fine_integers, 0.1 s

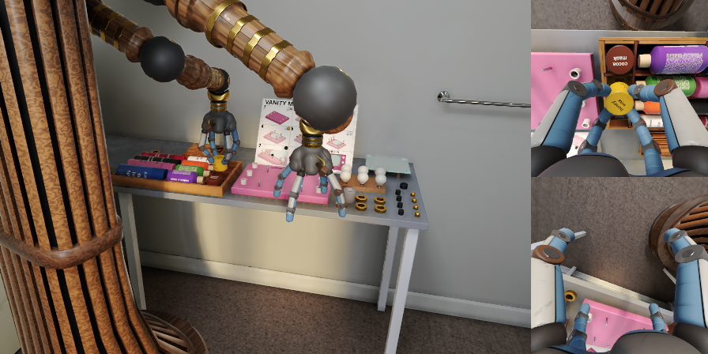R 410 -459 95, 0 0 -100, 0 100 0, 195, tips 0 -110 179, 109 0 179, 0 109 179, -109 0 179. L 523 -30 106, 0 1 -100, -91 41 1, 48, tips 0 34 178, 34 0 178, 0 -34 179, -33 0 179. Base. Camera -580 -942 653, 77 50 -40, 55 -84 2
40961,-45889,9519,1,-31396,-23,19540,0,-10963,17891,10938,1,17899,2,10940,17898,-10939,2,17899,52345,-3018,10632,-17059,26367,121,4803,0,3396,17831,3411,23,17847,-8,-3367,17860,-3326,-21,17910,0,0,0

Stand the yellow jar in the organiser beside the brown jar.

40965,-45843,9522,3,-31391,-21,19540,0,-10955,17894,10935,2,17900,2,10935,17900,-10935,2,17900,52382,-2986,9916,-17013,26430,-18,3323,0,2511,17448,1975,11,17217,6,-2026,17253,-1786,-14,17212,-1,-4,1
